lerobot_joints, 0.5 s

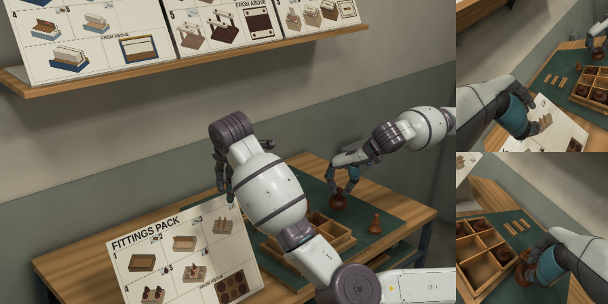R joints 144 22 -89 107 -108 76 -111, 711 143 162, 4 2 -100, 94 34 4, 12, tips 22 42 153, 30 74 154, 6 76 154. L joints 131 66 -49 67 91 -101 -26, 733 629 322, -1 0 -100, -87 50 1, 32, tips 22 -32 154, 30 -84 155, 6 -84 154. Torso joints 284. Base. Camera -192 1451 1026, 68 -60 -43, -65 -76 3
{"right_j1.pos": 143.6, "right_j2.pos": 21.9, "right_j3.pos": -89.1, "right_j4.pos": 106.9, "right_j5.pos": -108.4, "right_j6.pos": 76.4, "right_j7.pos": -110.8, "right_grip.pos": 10, "right_thumb_x.pos": 21.7, "right_thumb_y.pos": 42.1, "right_thumb_z.pos": 152.7, "right_index_x.pos": 30.1, "right_index_y.pos": 73.6, "right_index_z.pos": 153.8, "right_middle_x.pos": 5.5, "right_middle_y.pos": 75.7, "right_middle_z.pos": 154.2, "left_j1.pos": 131.2, "left_j2.pos": 65.8, "left_j3.pos": -48.7, "left_j4.pos": 66.8, "left_j5.pos": 91.1, "left_j6.pos": -100.7, "left_j7.pos": -26.0, "left_grip.pos": 27, "left_thumb_x.pos": 21.5, "left_thumb_y.pos": -31.7, "left_thumb_z.pos": 153.7, "left_index_x.pos": 29.6, "left_index_y.pos": -84.0, "left_index_z.pos": 154.7, "left_middle_x.pos": 5.9, "left_middle_y.pos": -84.2, "left_middle_z.pos": 153.9, "t1.pos": 284.1, "forward.pos": 0.0, "left.pos": 0.0, "turn_left.pos": 0.0}

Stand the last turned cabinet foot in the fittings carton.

{"right_j1.pos": 146.5, "right_j2.pos": 11.9, "right_j3.pos": -87.7, "right_j4.pos": 105.7, "right_j5.pos": -107.0, "right_j6.pos": 80.5, "right_j7.pos": -102.8, "right_grip.pos": 0, "right_thumb_x.pos": 21.7, "right_thumb_y.pos": 52.3, "right_thumb_z.pos": 149.7, "right_index_x.pos": 29.5, "right_index_y.pos": 68.1, "right_index_z.pos": 151.8, "right_middle_x.pos": 6.2, "right_middle_y.pos": 71.1, "right_middle_z.pos": 152.3, "left_j1.pos": 131.3, "left_j2.pos": 65.7, "left_j3.pos": -48.7, "left_j4.pos": 66.8, "left_j5.pos": 91.1, "left_j6.pos": -100.7, "left_j7.pos": -26.0, "left_grip.pos": 27, "left_thumb_x.pos": 21.7, "left_thumb_y.pos": -31.7, "left_thumb_z.pos": 153.8, "left_index_x.pos": 29.6, "left_index_y.pos": -83.8, "left_index_z.pos": 154.6, "left_middle_x.pos": 5.9, "left_middle_y.pos": -84.2, "left_middle_z.pos": 153.9, "t1.pos": 283.7, "forward.pos": 0.1, "left.pos": 0.1, "turn_left.pos": 0.0}
